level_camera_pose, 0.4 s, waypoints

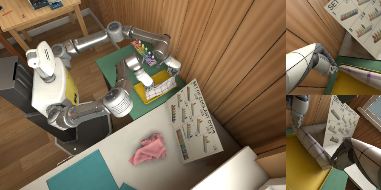R 33 1030 604, 0 100 -1, 73 -1 -68, 0, tips 18 44 134, 18 58 135, 7 49 68, -11 47 60. L 205 1030 707, 1 100 0, -97 1 22, 0, tips 17 -39 135, 18 -54 135, 7 -48 68, -11 -46 60. Base. Camera 1154, 0 88 47, 100 0 0
R508757401500600499573499432000t500500500i500500500m500500500r500500500 L551757427501600500403501522000t500500500i500500500m500500500r500500500 B500500500

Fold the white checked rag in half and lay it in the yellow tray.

R502772411t502519492i504480491r500499500 L545772437501600500403501522001t503476491i504520490r500501501
